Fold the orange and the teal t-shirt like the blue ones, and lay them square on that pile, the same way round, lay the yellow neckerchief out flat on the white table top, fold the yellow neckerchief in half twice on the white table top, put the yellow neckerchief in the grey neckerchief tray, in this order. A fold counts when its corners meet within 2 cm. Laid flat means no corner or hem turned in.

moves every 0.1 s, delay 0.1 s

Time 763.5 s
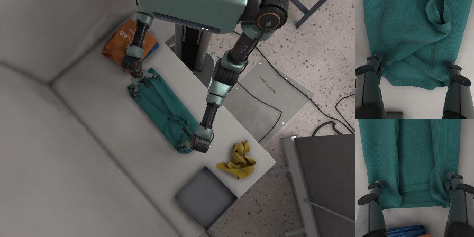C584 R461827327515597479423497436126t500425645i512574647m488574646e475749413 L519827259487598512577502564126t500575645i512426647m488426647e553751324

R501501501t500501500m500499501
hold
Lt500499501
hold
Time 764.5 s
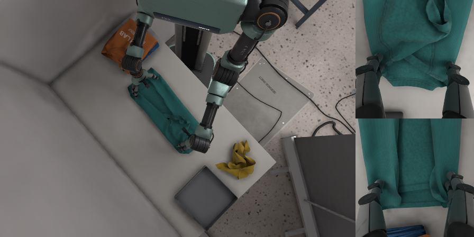C584 R461827327514597479423497436126t500425645i512574647m488574647e475749413 L519827259487598512577502564126t500575646i512426647m488427646e553751324

R495500495502495502500 L506501504499495499500m500501501
R492501492503493502500 L509501506499493499500
R491501489504492503500t500502501 L511501507499492499500
R490500488504491504500m500501499 L512501508499491499500
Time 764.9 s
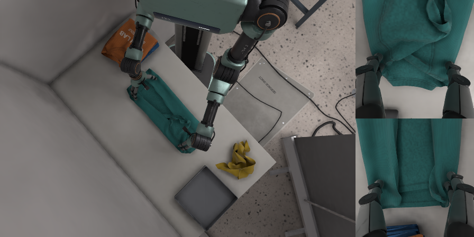C584 R459827325514597482428497431126t500425645i512574647m488572647e474751409 L521827260488599510573502569126t500574646i512426647m488426647e554752327

R491500487503491504500t500503501 L512501508499490499500
R490500485503490503500 L512501510499490499500m500502501
R491501485503490503500m500501500 L512501510499490499500t500501500
R491500485503490503500 L511501511499490499500m500503501
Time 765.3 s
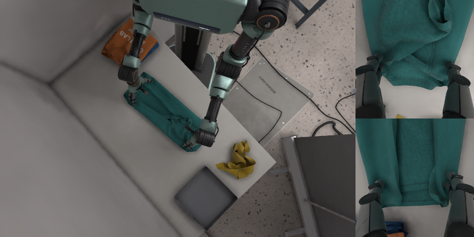C584 R455827320511599488437498422126t500425646i512574647m488573646e471754401 L525827263488599507563502578126t500574646i512426647m488426647e557754333

R492500484502490503500 L510501511500490499500
R493500484501490503500 L510501512500490499500
R493500483501490503500 L509501512500490499500
R494500483501490502500 L509501513500489499500
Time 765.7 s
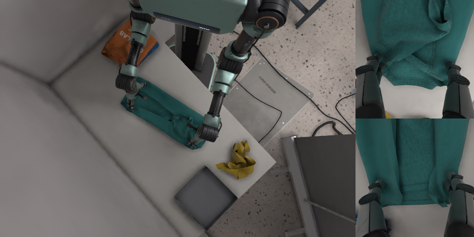C584 R452827313509599493449498414126t500426646i512574647m488573646e468756393 L529827267488599505552502586126t500575646i512426647m488427647e559756338

R494500483501490502500 L509501513500489499500
R494500483501490502500 L508501513500490499500
R495500482501490502500 L507502513500490499500
R496501482500490502500t500501500 L507501513500490500500
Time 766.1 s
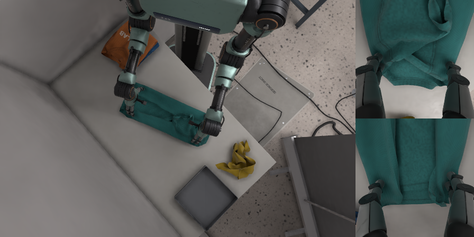C584 R449827306507600496462499408126t500426646i512574647m488573646e466757384 L532827271489599503539501592126t500575646i512426647m488426647e561757345

R496500483500490501500 L506501513500490500500
R497500483500490501500m500501500 L506502514500489500500t500499500
R497501482500490501500t500501501m500501501 L505501514500489499500t500499499
R498501482500490501500 L505501514500490500500
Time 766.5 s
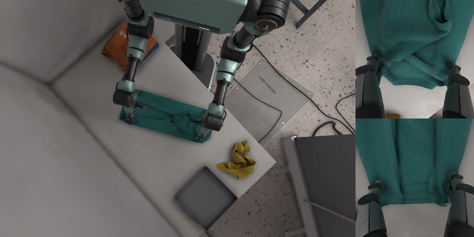C584 R448827299505600498475499403126t500426645i512574647m488573646e464757376 L535827276489599501525502597126t500575646i512426647m488426647e563757351

R498500482500490500500 L504501514500490500500
R498500483500491500500 L503501513500490501500
R498501482500490500500 L503501514500490502500
R499501482500490500500 L503501514500490503500
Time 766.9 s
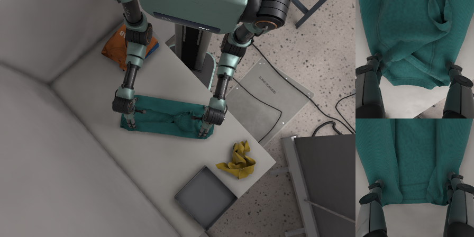C584 R447827291505600498489499401126t500425646i512574647m488574647e463756368 L536827281489599499511502599126t500574645i512426647m488426647e564757357

R501501483500490500500m500500499 L502501514500490504500t500500501
R501501483500491500500 L501501514500490505500
R502501483500491500500m500500499 L501501514500491505500t500500501
R502500483500491500500 L501502514500491505500
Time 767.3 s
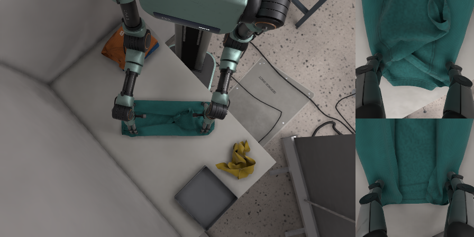C584 R447827284505600499503499400126t500425646i512574647m488573647e461754360 L537827286484599497497503600126t500575645i512426647m488426647e566756363

R502500483500491500500 L501502513499490505500
R503501483500490500500 L500501514499490505500
R504501484500490500500 L499502514499491505500
R504500485500491499500 L498502513499491506500
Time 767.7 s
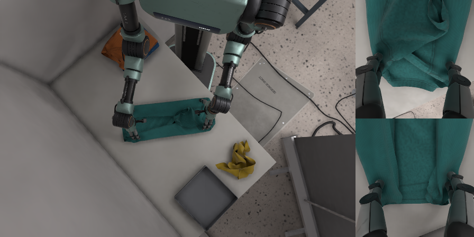C584 R447827276505600500516499401126t500425646i512574647m488573646e460752352 L537827291478597494484503599126t500575645i512426647m488426647e569755370

R504500484500492499500 L498502513498491506500
R504501484499492499500i500499501 L498502513498491506500
R504501485500491499500 L497502513498491506500
R504501486500491499500 L497502513497491506500m500504501
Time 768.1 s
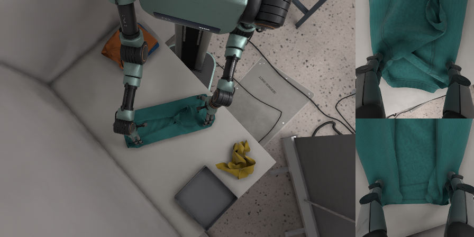C584 R449827270506600501528499404126t500425646i512574647m488574646e459748345 L536827295471595488472503596126t500575645i512426647m488426647e572753377

R505501486500492499500t500503500i500499500 L497502513497492506500
R506501487500492498500 L496502512497492507500
R506501487500492498500 L496502511497492507500
R506500487501493498500t500502501 L496502511497492506500
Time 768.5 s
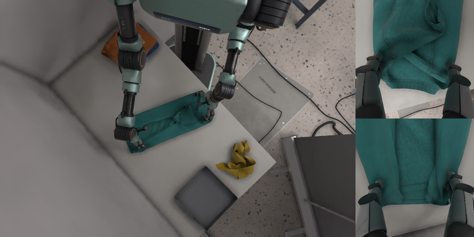C584 R451827264508600502540499408126t500426645i512573647m488573646e458744337 L534827300465592481461504592126t500575645i512426647m488427646e573750384

R506500489501493498500 L496502510496493505500t500499501m500503501
R505501491500494499500t500501501 L496502509497495505500
R503501495500496499500i500501500 L498501507498497503500
R503500497 L499502505499498502500
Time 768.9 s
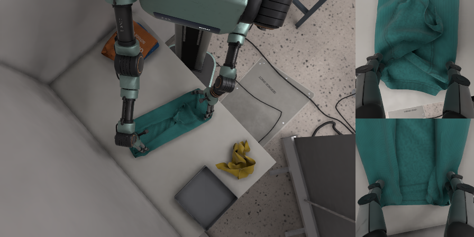C584 R453827259509599504549499413126t500426645i512573647m488574646e456738329 L532827303460588474452504588126t500575646i512426647m488427646e574747390

Rt500502501 Lt500499500m500502501
L500502502499499500500
R500501501
hold
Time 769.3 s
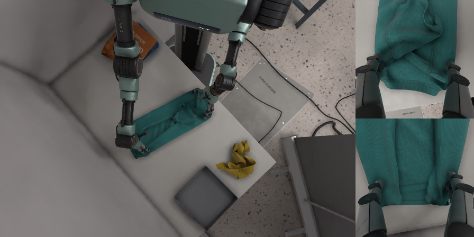C584 R454827258510599504550499413126t500425645i512574647m488574646e456736328 L532827303459587472450504587126t500575646i512426647m488427646e574746391

hold
R500498501i500499500 L500499501
R500494501 L500496501
R501489501 L500490501
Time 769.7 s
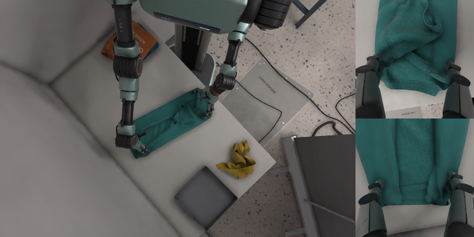C584 R453827258510599504550499413126t500426645i512574647m488574646e456736328 L532827304459587472450505586126t500574646i512426647m488427647e574746392

R501485501t500500501 L500485501m500500501
R500482502t500499500i500501500 L500481501t500501500m500499500
R500482503 L500481500
R500482505t500499499 L500483499m500499499
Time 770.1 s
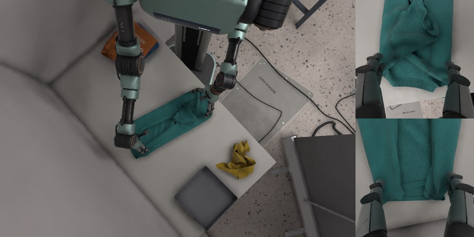C584 R454822258510599504550498413126t500426646i512573647m488574646e457739331 L532821304459587471450505586126t500574646i512426647m488428647e573745394

R501484507 L500485498
R501485509 L500485496
R501486510 L501486495
R500489510 L500489496
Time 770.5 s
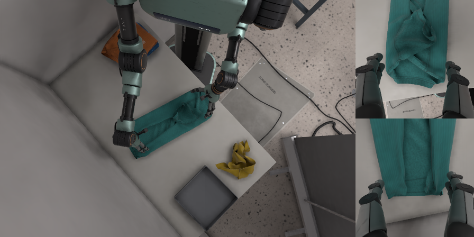C584 R454815260510599504550498413126t500425645i512574647m488574646e460743335 L532815302459587471450505586126t500575646i512426647m488427647e572744395

R500493507 L500493498
R500496504
hold
hold
